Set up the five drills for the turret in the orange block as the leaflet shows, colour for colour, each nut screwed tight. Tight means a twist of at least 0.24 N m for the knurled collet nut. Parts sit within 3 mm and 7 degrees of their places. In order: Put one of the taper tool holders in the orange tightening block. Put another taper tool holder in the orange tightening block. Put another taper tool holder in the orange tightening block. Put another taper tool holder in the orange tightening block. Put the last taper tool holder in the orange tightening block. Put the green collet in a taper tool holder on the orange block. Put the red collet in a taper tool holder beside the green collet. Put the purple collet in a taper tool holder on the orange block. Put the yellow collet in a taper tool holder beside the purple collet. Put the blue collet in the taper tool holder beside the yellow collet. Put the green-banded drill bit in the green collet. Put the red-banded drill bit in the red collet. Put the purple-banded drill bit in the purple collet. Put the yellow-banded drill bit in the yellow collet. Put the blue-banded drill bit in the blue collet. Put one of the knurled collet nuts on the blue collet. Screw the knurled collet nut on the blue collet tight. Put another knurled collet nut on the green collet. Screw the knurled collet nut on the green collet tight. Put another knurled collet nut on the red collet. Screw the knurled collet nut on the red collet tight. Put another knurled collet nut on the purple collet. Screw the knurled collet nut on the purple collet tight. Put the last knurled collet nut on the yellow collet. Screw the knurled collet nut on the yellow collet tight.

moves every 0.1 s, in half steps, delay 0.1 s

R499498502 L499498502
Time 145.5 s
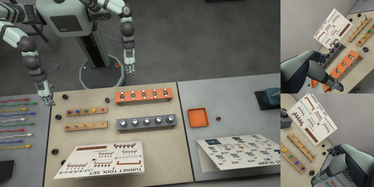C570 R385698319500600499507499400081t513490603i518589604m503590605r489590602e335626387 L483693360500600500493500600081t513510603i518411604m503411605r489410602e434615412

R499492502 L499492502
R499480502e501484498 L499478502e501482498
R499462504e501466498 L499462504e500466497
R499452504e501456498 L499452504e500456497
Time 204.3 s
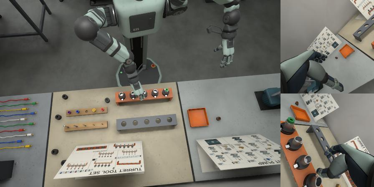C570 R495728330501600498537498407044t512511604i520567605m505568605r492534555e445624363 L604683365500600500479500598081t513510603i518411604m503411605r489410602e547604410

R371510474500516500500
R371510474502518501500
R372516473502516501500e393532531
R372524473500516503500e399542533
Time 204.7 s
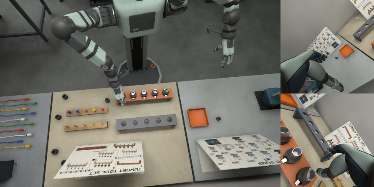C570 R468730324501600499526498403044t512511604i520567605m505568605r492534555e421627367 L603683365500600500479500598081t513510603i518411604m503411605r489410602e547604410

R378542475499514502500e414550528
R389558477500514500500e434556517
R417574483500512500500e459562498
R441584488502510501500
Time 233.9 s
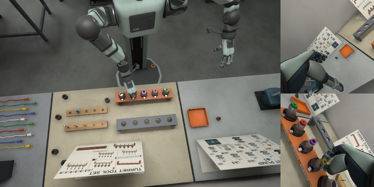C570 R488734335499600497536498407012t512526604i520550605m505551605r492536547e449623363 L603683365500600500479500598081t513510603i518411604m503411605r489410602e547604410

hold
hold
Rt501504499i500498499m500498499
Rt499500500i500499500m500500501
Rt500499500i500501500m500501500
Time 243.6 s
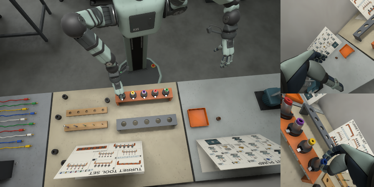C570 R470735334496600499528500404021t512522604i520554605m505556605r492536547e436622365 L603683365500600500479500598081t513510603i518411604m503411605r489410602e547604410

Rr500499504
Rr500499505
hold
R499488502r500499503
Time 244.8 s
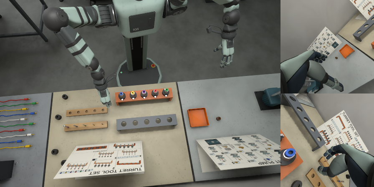C570 R449729318497600500520500402032t512517604i520562605m505562605r492534555e417623373 L603683364500600500479500598081t513510603i518411604m503411605r489410602e547604410

R395522426498514499500
R395524426500514497500
R396526425498514499500
R400528428498512499500
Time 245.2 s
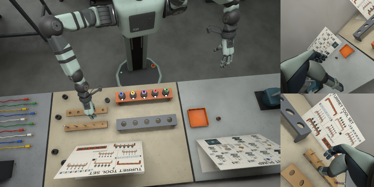C570 R426734302499600500510500401032t512517604i520562605m505562605r492534555e408631371 L603683365500600500479500598081t513510603i518411604m503411605r489410602e547604410

R411532438498510499500
R429534451
R454534468497504500500
R478526483
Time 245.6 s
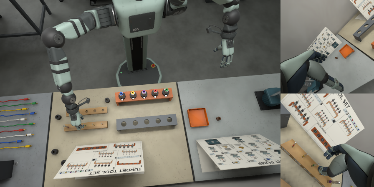C570 R409742290499600500505500400032t512517604i520562605m505562605r492534555e406643366 L603683364500600500479500598081t513510603i518411604m503411605r489410602e547604410

hold
R502500501
hold
R502498504500500500500
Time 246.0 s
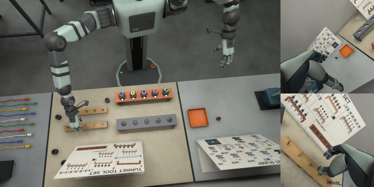C570 R407744288499600499504499400032t512517604i520562605m505562605r492534555e406647365 L603683365500600500479500598081t513510603i518411604m503411605r489410602e547604410

Rt500499501i500501501m500499500
Rt500493502i499508502m500492497
Rt500484501i496517501m499480483
Rt501478499i496522498m500476466
Rt501480498i495518497m501484466
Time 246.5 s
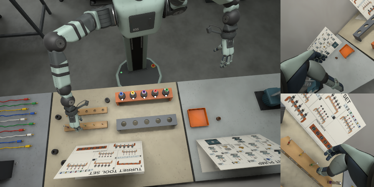C570 R407745289499600499504500400039t512510606i519571607m504552599r492534555e406647365 L603683364500600500479500598081t513510603i518411604m503411605r489410602e547604410

Ri496511498
Rm500500490
Rm500500496
Rt500499500m500500497
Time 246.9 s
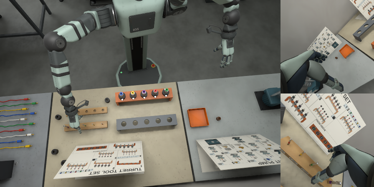C570 R407745289499600499504499400059t513491604i513589604m505536565r492534555e406647365 L603683365500600500479500598081t513510603i518411604m503411605r489410602e547604410

R502508501t500507501i500497501
R502528501t500510498i500494500
R503546503t500512494i500491496
R503552503i500490491
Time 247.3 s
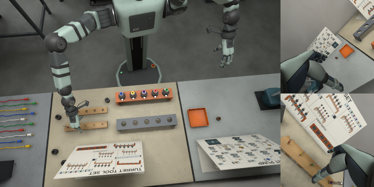C570 R407747289499600500504500400053t513495604i513584605m505536562r492534555e406649364 L603683365500600500479500598081t513510603i518411604m503411605r489410602e547604410

R502544501i500491488
R502530501i500491490
R502514504i500491495
R502504504t498495490i500491498
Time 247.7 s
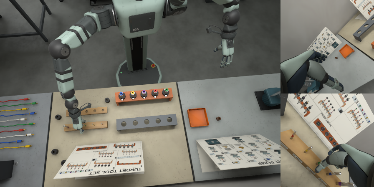C570 R407757288499600500504500400030t514510606i513570593m505536562r492534555e408656361 L603683364500600500479500598081t513510603i518411604m503411605r489410602e547604410

Rt499499489i501490500
Rt500505491i501495500
Rt501508494i501495500
Rt500510497
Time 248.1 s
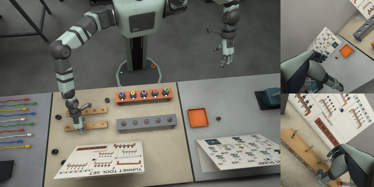C570 R407758289499600499504499400027t513508594i514559592m505536562r492534555e408656361 L603683365500600500479500598081t513510603i518411604m503411605r489410602e547604410

Rt501510499
hold
Rt500500499i500496499m500500499r500500499
R503496503t500498500i500499500m500501500r499500500
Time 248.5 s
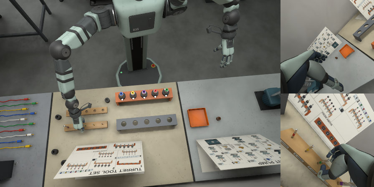C570 R407758289499600499504499400015t514519591i515556592m505536562r492534555e408656361 L603683364500600500479500598081t513510603i518411604m503411605r489410602e547604410

Rt500501500
R502496504t501504500m500500501r500500501
Rt501505500i500501500
Rt500502499i500498499r501500500
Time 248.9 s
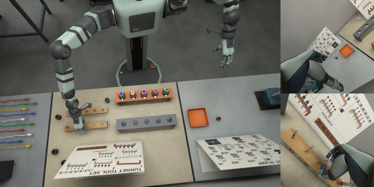C570 R408757289499600499504499400013t514520591i515555592m505537562r491534555e408656361 L603683364500600500479500598081t513510603i518411604m503411605r489410602e547604410

Rt500501500i500498500
R502498501t500503500i500495500
Rt500504500
R502498501t500504500i501495500
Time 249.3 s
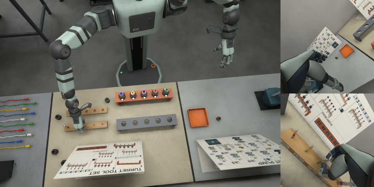C570 R408757289499600499504499400008t515524590i515552592m505536563r492534556e408656361 L603683364500600500479500598081t513510603i518411604m503411605r489410602e547604410

R500498503t500503500i501495500
Rt500503500i501495500
Ri500495500
Rt500503500i500495500
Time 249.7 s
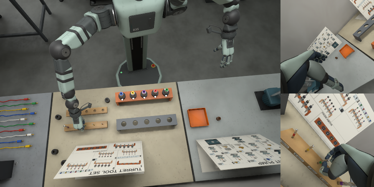C570 R407758289499600499504499400001t515528590i516547592m505536563r492534555e408656361 L603683364500600500479500598081t513510603i518411604m503411605r489410602e547604410

Rt500501500i500498500
Rt500501499i500498498m500500499
Rt500502498m500500498r500500498
Rt501504498i501496498m500500497
Rt500504499m500500497r500500497
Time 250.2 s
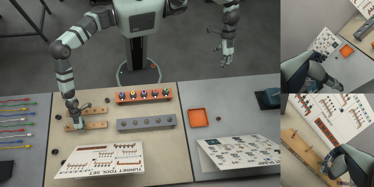C570 R407757289499600499504499400000t515528590i516545591m505536562r492534555e408656361 L603683364500600500479500598081t513510603i518411604m503411605r489410602e547604410

R502494501m500500497
R502474501i500497499r500500498
R505450504m500500498r499501498e490468515
R516426509500498500500
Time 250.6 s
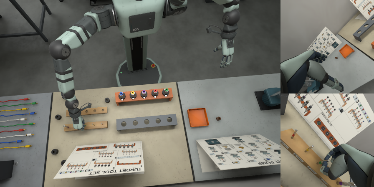C570 R407756289499600499504499400000t514529590i516544592m505536558r492534552e407655361 L603683364500600500479500598081t513510603i518411604m503411605r489410602e547604410

R534414516500494500500
R565416526500490500500
R596424536500490500500t501502499
R615442545500488500500
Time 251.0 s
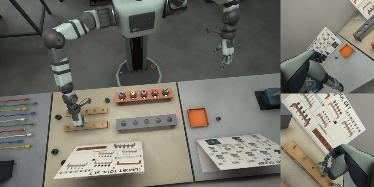C570 R414740291500600499508499400000t514529590i516544592m505536557r491535551e406642367 L603682365500600500479500598081t513510603i518411604m503411605r489410602e547604410

R622456549502486501500
R627466550502486501500t501503499
R629470550500486500500
R627474550501484498500e553470494
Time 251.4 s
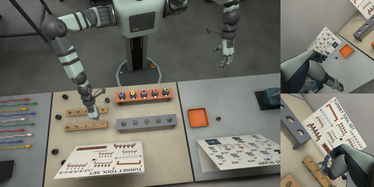C570 R439730301499600499517499401000t515529590i516544592m505536557r491535551e414630368 L603683365500600500479500598081t513510603i518411604m503411605r489410602e547604410

R628474551501484498500e560472492
R627476550500484500500e569474491
R628474551500484500500
R628476551500484500500
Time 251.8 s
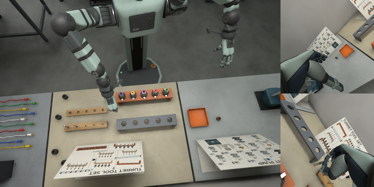C570 R466725310500600499528499404000t515529590i516544592m505536557r491535551e427623367 L603683365500600500479500598081t513510603i518411604m503411605r489410602e547604410

R627476550500484500500
R627476550500484500500
R627474550501484498500
R625474549501484498500
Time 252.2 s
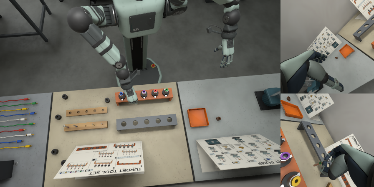C570 R493720321500600499539499408000t515529590i516544592m505536557r491535551e445618368 L603683365500600500479500598081t513510603i518411604m503411605r489410602e547604410

R624476550500486500500
R625480551500488500500
R627484550500488500500e588508518
R615494545498490499500
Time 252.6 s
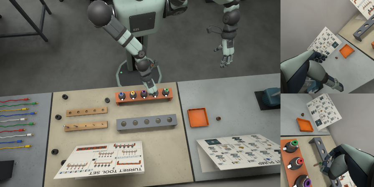C570 R520716331500600500548500412000t515529590i516544592m505536557r491535551e464616373 L603683365500600500479500598081t513510603i518411604m503411605r489410602e547604410

R596504539498492499500
R564520527
R532528515
R509522505
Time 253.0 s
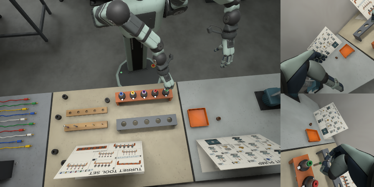C570 R540717339500600499553499415000t515529590i516544592m505536557r491535551e479619376 L604683365500600499479500598081t513510603i518411604m503411605r489410602e547604410

R499508502
hold
hold
hold
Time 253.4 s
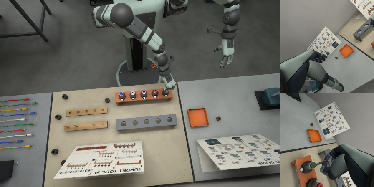C570 R542720339501600499553499415000t515529590i516544592m505536557r491535551e481621375 L603683364500600500479500598081t513510603i518411604m503411605r489410602e547604410

hold
R494500500
hold
hold
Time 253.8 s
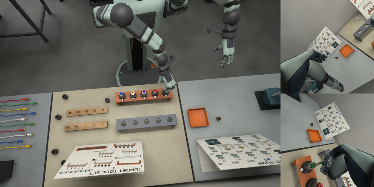C570 R542720339501600499553499415000t515529590i516544592m505536557r491535551e481621375 L604683365500600499479500598081t513510603i518411604m503411605r489410602e547604410

R497498500
hold
hold
R497498503495500496500
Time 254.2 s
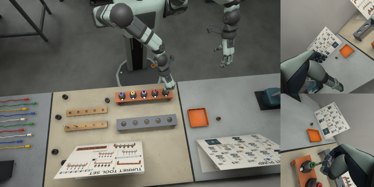C570 R541720339501600499553499415000t515529590i516544592m505536557r491535551e481621375 L604683365500600500479500598081t513510603i518411604m503411605r489410602e547604410

R497498503492500493500
R499500502492500493500e495506490
R499502502e492512485
R497506500e493514483
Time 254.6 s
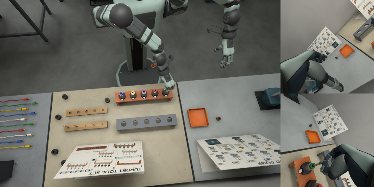C570 R542720339504600495553494415000t515529590i516544592m505536557r491535551e481622375 L604683365500600499479500598081t513510603i518411604m503411605r489410602e547604410

R497508500e496514483
R499510502
R497512503
R497516503t500502499i501497498
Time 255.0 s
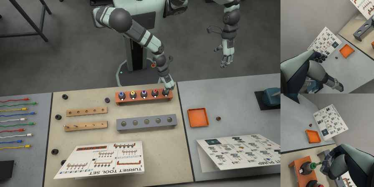C570 R542722339504600495553494415000t515529590i516544592m505536557r491535551e480624372 L604683365500600500479500598081t513510603i518411604m503411605r489410602e547604410

R497518503
R497520503
R499520502
R497516500
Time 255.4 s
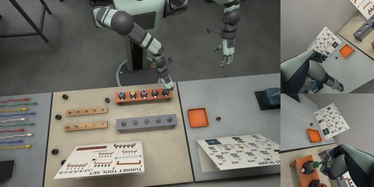C570 R542726339504600495553494415000t515528590i516544592m505536557r491535551e481626371 L604683365500600500479500598081t513510603i518411604m503411605r489410602e547604410

R496514502
R497508503e496512489
R499504502e493512486
hold
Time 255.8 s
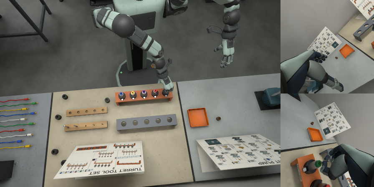C570 R542729339504600495553494415000t515528590i516544592m505536557r491535551e482629370 L604683365500600500479500598081t513510603i518411604m503411605r489410602e547604410

hold
hold
R497498503i500498499
Rt500501500i500499500
Rt500499500i500501500
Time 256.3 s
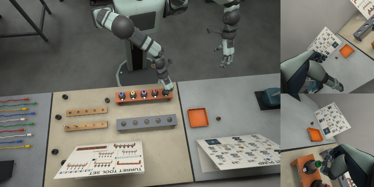C570 R542729339504600495553494415000t515528590i516544592m505536557r491535551e482630369 L604683365500600500479500598081t513510603i518411604m503411605r489410602e547604410

hold
Rt500499500
Rt500499500i500501500
Rt500497500i500503500
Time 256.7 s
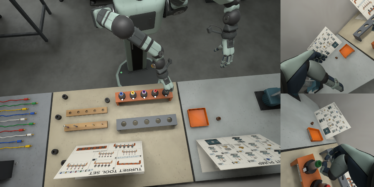C570 R541729339504600495553494415001t515527591i516545592m505536557r491535551e482630369 L604683365500600500479500598081t513510603i518411604m503411605r489410602e547604410

Rt500493501i499509500m500500502r500500501
Rt500494500i499510500m500500503r500499503
Rt500497500m500500504r500499504
Rt500501499i499503499m500500503
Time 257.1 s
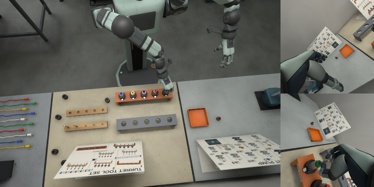C570 R541729339504600495553494415010t514522591i516553592m505536558r491534552e482630369 L604683365500600500479500598081t513510603i518411604m503411605r489410602e547604410

Rm500500502
R499494502i499500500r500500501
R499476502t500501500m500500501
R494456500
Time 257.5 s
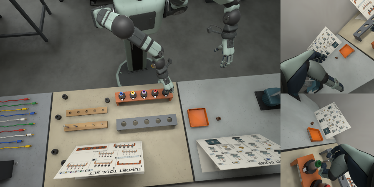C570 R542729339504600495553494415011t514523590i514556591m505536561r491534555e482629369 L604683365500600500479500598081t513510603i518411604m503411605r489410602e547604410

R477452493501502498500
R452462482501504498500
R421482465502506501500
R398502456502510501500
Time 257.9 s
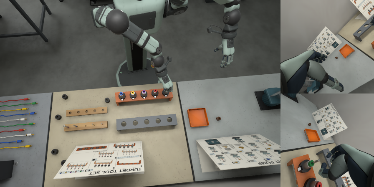C570 R537720337505600495551494414010t514523590i514556592m505536562r491534555e475623370 L604683365500600499479500598081t513510603i518411604m503411605r489410602e547604410

R385514449502512501500
R379522447502514501500
R377524446502514501500
R378526448502516501500e409522476
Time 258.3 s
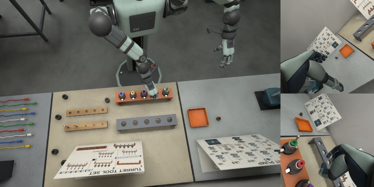C570 R515723326503600496544495411010t514523590i514556592m505536562r491534555e459622365 L604683364500600500479500598081t513510603i518411604m503411605r489410602e547604410

R378526448502516501500
R378528448502516501500
R377528446502518501500
R379528444502518501500
